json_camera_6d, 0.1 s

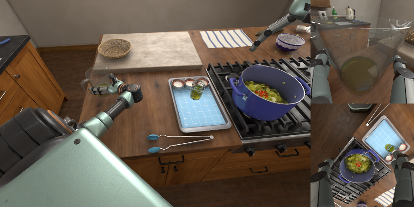R 351 -137 418, 0 64 77, -78 -48 40, 126, tips 0 -75 146, 12 74 147, -12 74 147. L -290 -113 840, -82 -28 49, 54 -65 54, 126, tips 0 75 146, 12 -74 147, -12 -74 146. Camera 644, 0 -64 -77
{"right": {"position": [0.351, -0.137, 0.418], "rotation": [-0.625, 0.598, -0.502, -0.780, -0.478, 0.403], "gripper": 0.126, "thumb": [0.000, -0.075, 0.146], "index": [0.012, 0.074, 0.147], "middle": [-0.012, 0.074, 0.147]}, "left": {"position": [-0.290, -0.113, 0.840], "rotation": [-0.170, -0.712, -0.681, 0.540, -0.645, 0.540], "gripper": 0.126, "thumb": [0.000, 0.075, 0.146], "index": [0.012, -0.074, 0.147], "middle": [-0.012, -0.074, 0.146]}}

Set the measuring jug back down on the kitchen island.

{"right": {"position": [0.351, -0.137, 0.418], "rotation": [-0.625, 0.599, -0.501, -0.780, -0.479, 0.402], "gripper": 0.126, "thumb": [0.000, -0.075, 0.146], "index": [0.012, 0.074, 0.147], "middle": [-0.012, 0.074, 0.147]}, "left": {"position": [-0.278, -0.110, 0.832], "rotation": [-0.170, -0.713, -0.681, 0.541, -0.645, 0.540], "gripper": 0.126, "thumb": [0.000, 0.076, 0.146], "index": [0.012, -0.074, 0.147], "middle": [-0.012, -0.074, 0.146]}}
